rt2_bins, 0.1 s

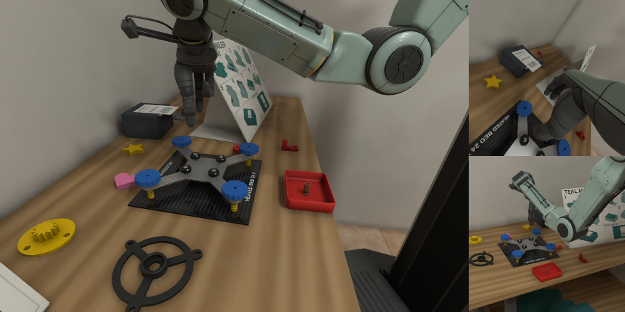R 609 -190 130, 0 0 -100, -13 -99 0, 77, tips 19 8 149, 30 104 149, 8 104 150, -13 48 79. Camera 611 375 317, -16 -86 -48, -99 17 2

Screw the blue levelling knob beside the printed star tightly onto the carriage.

0 119 131 135 128 128 144 83 128 128 128 128 128 128 128 128 128 128 128 128
